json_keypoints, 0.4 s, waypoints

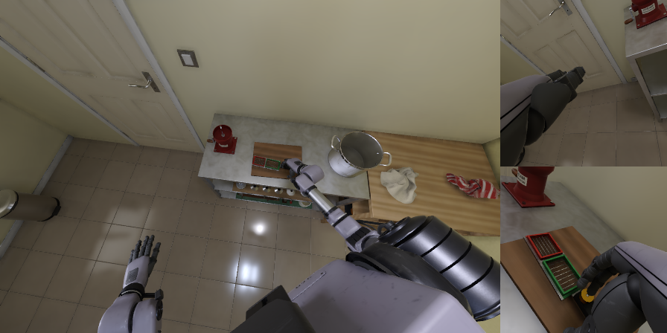R 370 -377 104, 3 15 -99, 97 -24 0, 50, tips 15 15 125, 23 79 125, 5 79 125, -14 79 122, -35 78 109. L 301 340 264, 0 0 -100, -99 15 0, 28, tips 55 -104 74, 30 -143 97, 5 -150 106, -20 -144 97, -44 -120 89. Base. Head -32 69. Camera 207 -30 1005, 31 -19 -93, -53 -85 0
{"right": {"points": [365.8, -394.9, 222.3, 336.0, -368.3, 103.9, 403.6, -384.8, 103.7], "thumb": [14.8, 14.6, 124.5], "index": [23.4, 79.0, 125.5], "middle": [5.0, 79.4, 125.3], "ring": [-13.6, 78.6, 121.7], "little": [-34.5, 77.9, 109.2]}, "left": {"points": [300.7, 340.2, 384.2, 277.3, 343.4, 264.1, 324.3, 336.4, 264.2], "thumb": [55.1, -103.9, 74.5], "index": [30.3, -142.8, 96.7], "middle": [5.0, -150.1, 106.2], "ring": [-20.1, -144.5, 97.4], "little": [-43.7, -119.5, 88.7]}, "base": [0.0, 0.0, 0.000], "head": [-0.557, 1.201]}

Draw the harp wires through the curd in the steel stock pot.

{"right": {"points": [348.4, -484.7, 212.0, 339.3, -441.6, 95.5, 391.8, -482.3, 95.3], "thumb": [14.8, 16.0, 124.5], "index": [23.4, 77.2, 125.5], "middle": [5.0, 77.0, 124.8], "ring": [-14.0, 78.1, 121.6], "little": [-34.5, 78.2, 109.3]}, "left": {"points": [300.6, 340.2, 384.2, 277.2, 343.7, 264.2, 324.4, 336.6, 264.3], "thumb": [55.2, -103.9, 74.4], "index": [30.3, -143.6, 96.0], "middle": [5.0, -153.4, 101.9], "ring": [-20.5, -144.4, 97.4], "little": [-44.7, -122.5, 84.8]}, "base": [0.3, 0.1, 0.000]}
